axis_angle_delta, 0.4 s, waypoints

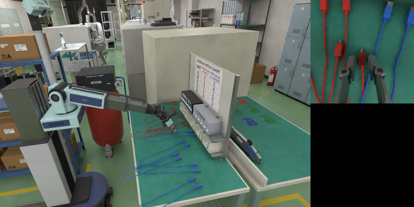R 836 -80 26, 49 12 -86, 23 -97 0, 24. Base. Camera 505 -1264 861, 14 89 -44, 98 -18 -4

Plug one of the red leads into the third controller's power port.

position: 0.2 0.1 -0.3
base: -0.1 0.0 0.0
